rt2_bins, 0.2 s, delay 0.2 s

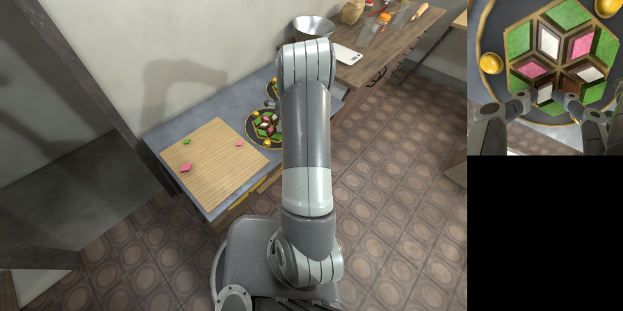R 668 -34 52, 1 -1 -100, 98 -22 2, 21, tips 0 -24 176, 30 113 166, 0 21 179, -30 113 166. Camera 9 162 783, 53 4 -84, 7 -100 0

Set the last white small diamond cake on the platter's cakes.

0 128 128 135 128 128 128 205 128 128 128 128 131 126 128 129 128 128 131 126
